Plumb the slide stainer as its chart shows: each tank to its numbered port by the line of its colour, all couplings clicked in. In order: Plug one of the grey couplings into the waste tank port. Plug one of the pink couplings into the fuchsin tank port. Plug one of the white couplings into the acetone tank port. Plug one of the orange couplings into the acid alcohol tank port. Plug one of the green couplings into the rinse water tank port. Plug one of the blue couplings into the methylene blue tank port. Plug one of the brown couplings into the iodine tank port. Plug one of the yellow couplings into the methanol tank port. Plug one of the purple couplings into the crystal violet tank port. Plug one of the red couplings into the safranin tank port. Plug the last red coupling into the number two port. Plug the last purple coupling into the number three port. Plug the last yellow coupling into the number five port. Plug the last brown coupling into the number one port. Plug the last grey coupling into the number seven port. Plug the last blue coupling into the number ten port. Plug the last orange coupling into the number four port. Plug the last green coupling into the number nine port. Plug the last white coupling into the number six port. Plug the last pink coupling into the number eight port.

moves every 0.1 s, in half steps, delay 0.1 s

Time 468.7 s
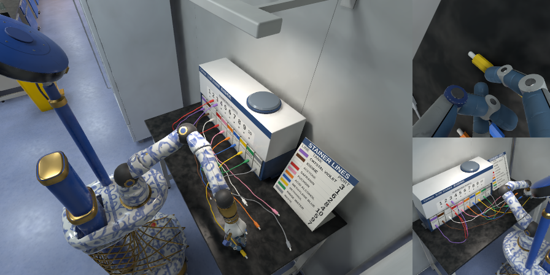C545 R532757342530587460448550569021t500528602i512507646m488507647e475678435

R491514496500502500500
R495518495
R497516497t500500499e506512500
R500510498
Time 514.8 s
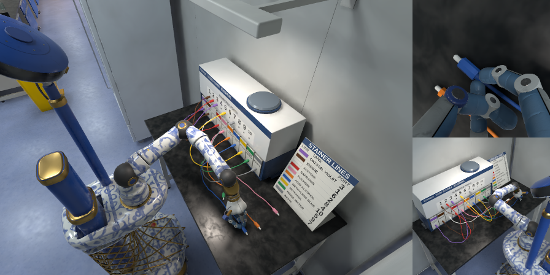C545 R534761367524587456458550576014t500528602i508502644m491501644e469692457

hold
hold
hold
R500482500500496500500
R499462504500492500500
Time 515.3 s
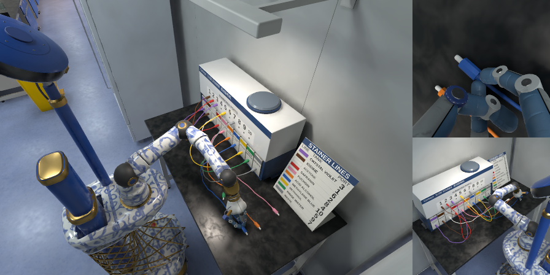C545 R535760367525587457457550575014t500528600i508502644m491502645e468691457

R498446515500486500500
R497436528500480502500
R496436542500472502500
R498442556500466500500e454452520
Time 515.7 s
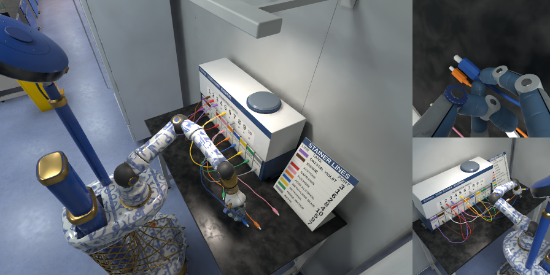C545 R534748372530587460448550570014t500528600i508502644m491502645e464683458

R498452565500466500500
R498460566500466500500
R497464569500464502500
R497464571500464502500
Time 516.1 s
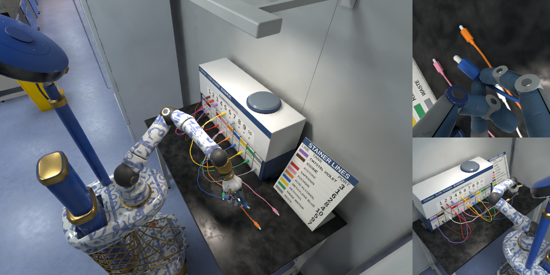C545 R534738386540587469432550553014t500528600i508502644m491502645e453673462

R497466571500464500500
R499466568502464500500
R499466568502464501500
R499466568500464502500
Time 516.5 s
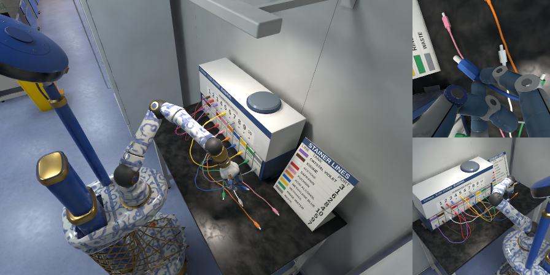C545 R534730402546587482419550532014t500528600i508502644m491502645e442664464

R499466570500464500500e463474499
R497466571500464500500
R499464568500464502500
R499464568502464501500
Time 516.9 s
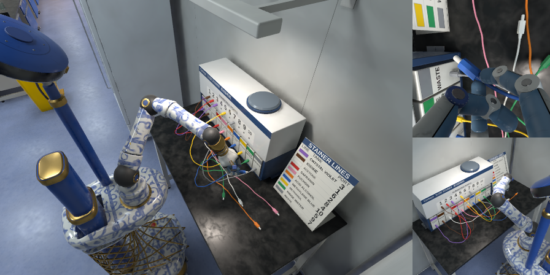C545 R533722419549587494413549508014t500528600i508503644m491502645e433658463

R499466570502464500500
R499466570500464500500
R501466568500464502500
R503468567502464501500
